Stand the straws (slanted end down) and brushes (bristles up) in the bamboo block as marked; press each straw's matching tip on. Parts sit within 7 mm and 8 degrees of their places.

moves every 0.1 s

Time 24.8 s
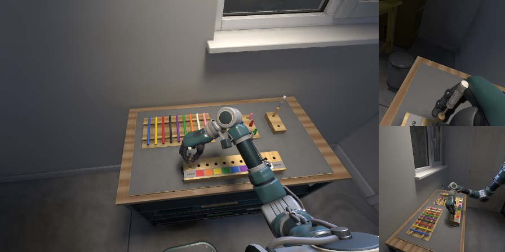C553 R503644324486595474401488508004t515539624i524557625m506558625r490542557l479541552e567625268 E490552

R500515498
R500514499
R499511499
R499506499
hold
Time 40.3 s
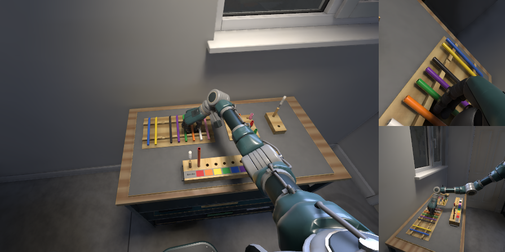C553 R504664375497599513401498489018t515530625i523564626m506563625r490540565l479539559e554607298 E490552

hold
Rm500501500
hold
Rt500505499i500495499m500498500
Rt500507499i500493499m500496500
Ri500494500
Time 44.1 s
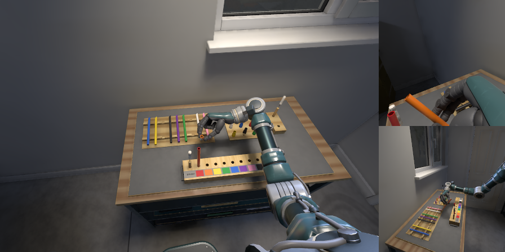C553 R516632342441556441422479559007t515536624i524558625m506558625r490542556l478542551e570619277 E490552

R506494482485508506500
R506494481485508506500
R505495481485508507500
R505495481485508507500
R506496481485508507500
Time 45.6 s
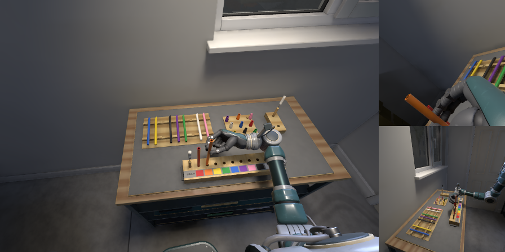C553 R521630327418511443443499582007t515536624i523557625m507558624r490543556l478542551e572627253 E490552

R499509500501500499500
R499510500
R499508499500500499500
R499505499
Ri499494498
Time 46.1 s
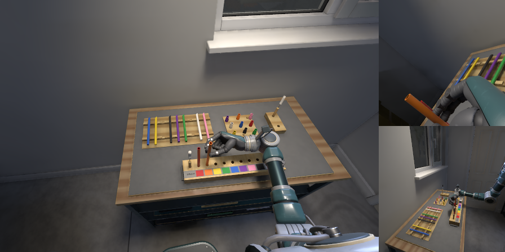C553 R521634327419512443443500582007t515536624i523557625m507558624r490543556l478542551e571627253 E490552

hold
hold
R499503498501500500500
R500507497
R500512497
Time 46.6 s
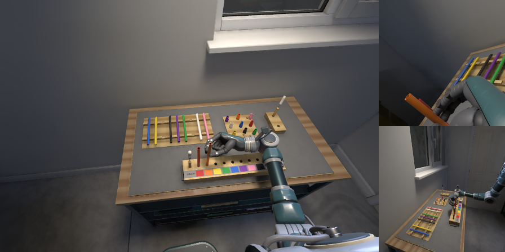C553 R521636327419513443443499582007t515536624i523558625m507558624r490543556l478542551e571628253 E490552

R500515498
R499514499
R499511499
R499506499
R499502499
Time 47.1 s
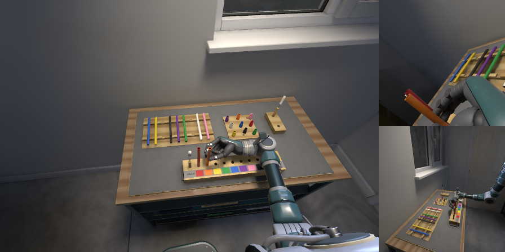C553 R521642327419513443443499582007t515536624i523558625m507558624r490543556l478542551e570628254 E490552

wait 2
Rt501508498i500496499m499496499
R499499500t500503499i500499499m500499499
R498500501t500499500i500501500m500501500
Rt500499500
R498500500t500498500i500502500m500502500
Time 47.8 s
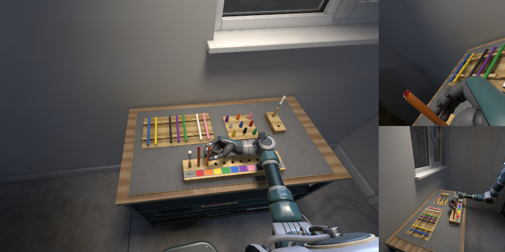C553 R521642328419513443443499582010t515534624i523559625m507559625r490543556l478542551e570628254 E490552

R500499501t500498500i500502500m500503500
R506495506t500498500i500502500
R511491512502500499500i500502500m500502500r500499501l500499501
R505490517506497497500t500498500i500502500m500502500r500497503
R493492520511494495500r500498506l501498505
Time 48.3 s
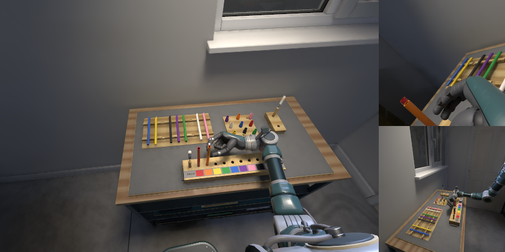C553 R524640333420517443442497581015t515532624i523562625m507562625r490541557l478541552e571626260 E490552

R482495518514492494500r500499504l501499504
R476498514515491493500r500500503l501498504
R474499512516491493500i500501500r500500502l501499503
R474500512516492493500r500500502
R475500512515492493500r500500502
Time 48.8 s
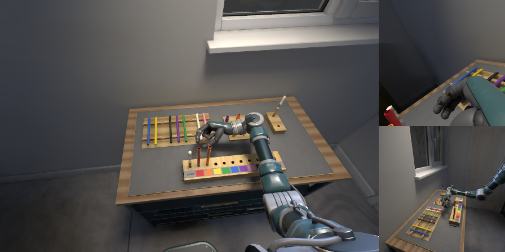C553 R514639340431540439430485570018t515531624i523563625m507563625r490540563l479538557e566622273 E490552

R475501512515492493500r500500502l500500502
R474501512516492493500r500500502
R474502511516492493500r500500502
R474502511516492493500
R474503511515491493500
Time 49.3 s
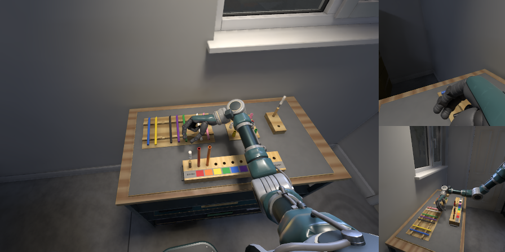C553 R499642348449567446417477551018t515531624i523564625m507563625r490540566l479538559e560618284 E490552

R474503511515491494500
R474504511516492494500
R474505511516492493500
R474505511516492493500
R475505511515492493500
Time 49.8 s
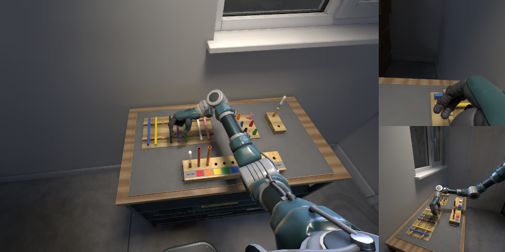C553 R486645355466586461407477530018t515531624i523564625m507563625r490540566l479538559e551614292 E490552

R475506510515492493500
R474507510516492493500
R474508510516491494500
R474509510516491494500
R475510510515492493500
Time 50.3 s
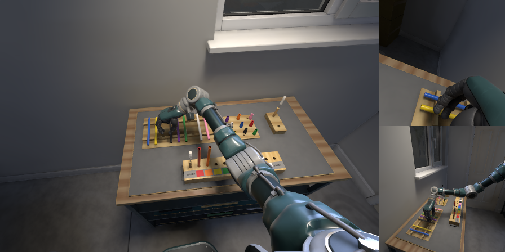C553 R473650362482597483402484509018t515531624i523564625m507563625r490540566l479538559e542609298 E490552

R475511510515492493500
R475511510515492494500
R477510508514493494500
R481508507512494495500
R486506505509495497500
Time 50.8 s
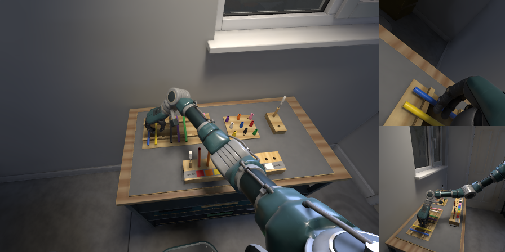C553 R462656368495600507400495493018t515531624i523564625m507563625r490540566l479538559e532605301 E490552

R491504503507497498500
R495502500
hold
R499499499500500500500
hold
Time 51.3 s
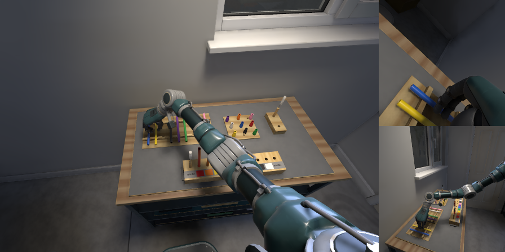C553 R459657370496599513401498490018t515531624i523564625m507563625r490540566l479538559e530604301 E490552

hold
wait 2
R500500498
R500501498
hold
hold
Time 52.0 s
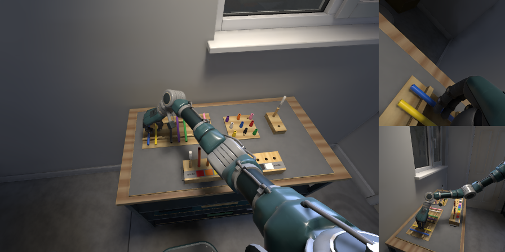C553 R459657369496599513401498490018t515531624i523564625m507563625r490540566l479538559e530604301 E490552

hold
R499507498
R499514498
R499516498
R499512499
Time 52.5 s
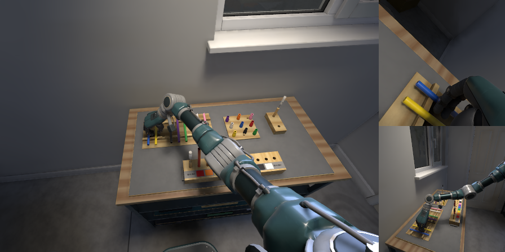C553 R459663369496599513401498490018t515531624i523564625m507563625r490540566l479538559e529604301 E490552

R500507499
Rm500501501
hold
hold
Rt500501500i500499500m500498500
Rt500504500i500496500m500496500
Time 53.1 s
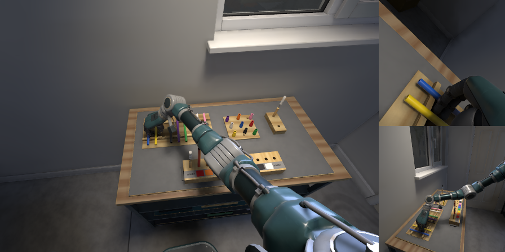C553 R459664370496599513401497490016t515531624i523563625m506562625r490540566l479538559e528604301 E490552

Rm500496500
Rt500504500i500496500m500496500
R499499498t500503500i500496500m500496500
Rt500499500i500496500m499500500
Ri500496500m500501500
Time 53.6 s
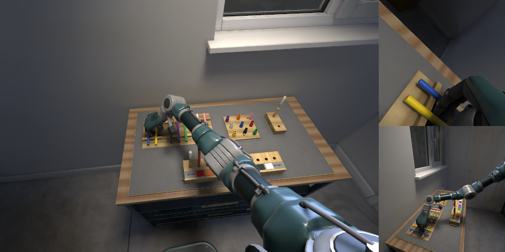C553 R459664369496599513401498490010t515533624i524557625m506558625r490540566l479538559e528604301 E490552

Rt500504499i500500499m500498499
Rt501510498i499498499m500495499r500500498l500501499
Rt501514496i499496498m500493497r500500497l501500497
Rt501513496i499494498l501501497
Rm499493497r500500497
Rr500500497l501501497
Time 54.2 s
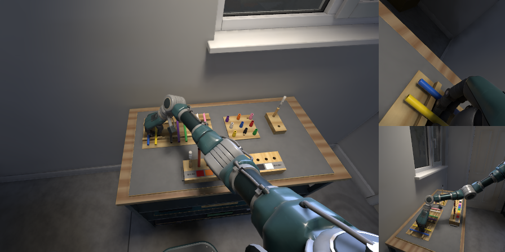C553 R459664369496599513401498490007t515536624i524558625m507557625r490540563l479539556e528604301 E490552

hold
Rr500500497l500500498
R500497499r500501497l500500498
R500488498500501500500
R503479497498502500500
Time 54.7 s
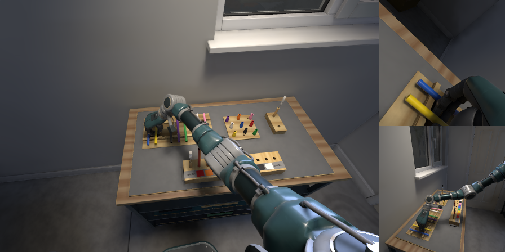C553 R459662369496599513400497491007t515536624i524557625m506557625r490541558l479540553e529604300 E490552

R511474493493504503500r500501498l500501499
R520473490488506505500
R526477487486507506500
R527481487485508507500r499501499l500501499
R527483487484509507500
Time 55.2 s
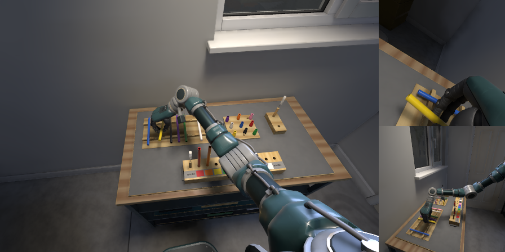C553 R470650364487599493401487503007t515536624i524557625m506557625r490542557l478541552e540608299 E490552

R527484487484509506500
R527486487485508506500
R527487487485508507500
R528487487484508507500
R528487487484508507500
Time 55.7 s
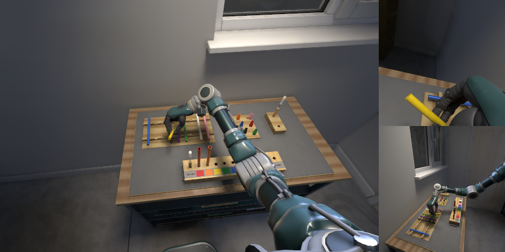C553 R483642358473592471405479521007t515536624i524557625m506557625r490542556l478542551e551612294 E490552

R527488487484508506500
R527490487485508506500
R528490487485508507500
R527491486484508507500
R527492485484508506500
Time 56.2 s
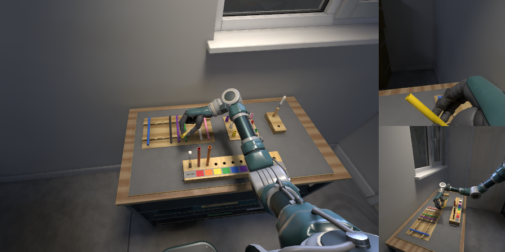C553 R499636350455574450413476543007t515536624i524557625m506557625r490542556l478542551e560616286 E490552

R526492485485508506500
R526492485485508507500
R525493484484509507500
R525494483484508506500
R524494483485508507500
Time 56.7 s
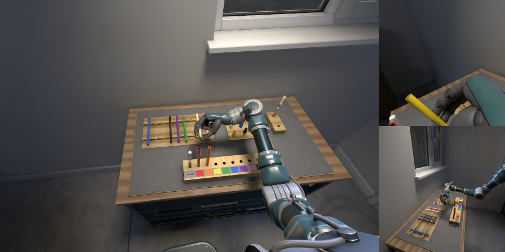C553 R513631342438551440424481562007t515536624i524557625m506557625r490542556l478542551e567621276 E490552

R523494482485508507500
R522494481485508507500
R522495481485508506500
R520496481485508506500
R518497482486507506500
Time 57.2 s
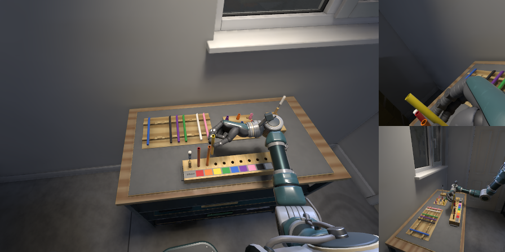C553 R525628333424525440437492577007t515536624i524557625m506557625r490542556l478542551e573624262 E490552

R514500484488506505500
R510504488492504504500
R506507492495503503500
R502505496
R500502498499500500500
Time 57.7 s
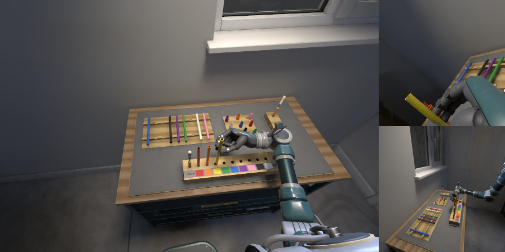C553 R531629328418512444443499582007t515536624i524557625m506557625r490542556l478542551e574626254 E490552

hold
hold
R498505500502500501500
R497510501503499501500
R497510500
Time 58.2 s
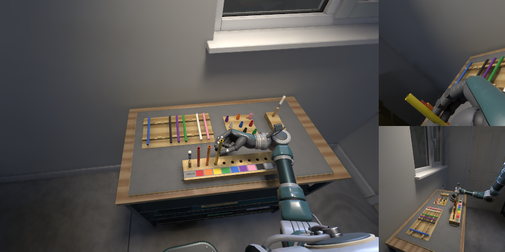C553 R530631328418512444443497582007t515536624i524557625m506557625r490542556l478542551e574626255 E490552

R499508499501500500500
hold
R500501499
hold
hold
hold
